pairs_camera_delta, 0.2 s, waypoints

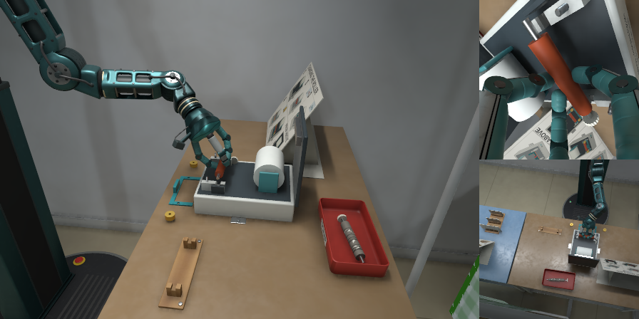R -43 3 914, 48 79 38, -33 -24 91, 19, tips 0 -15 149, 22 13 153, -12 7 149. Base. Camera 1353, 2 -87 -50

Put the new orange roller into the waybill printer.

position x=+0 y=+1 z=+1 rotation rx=+0.3 ry=-0.3 rz=-0.1 grip=-15 thumb thumb_x=+0 thumb_y=+5 thumb_z=-2 index index_x=-18 index_y=-10 index_z=-9 middle middle_x=+8 middle_y=-5 middle_z=-5 | base forward=+0 left=+0 turn_left=+0.0
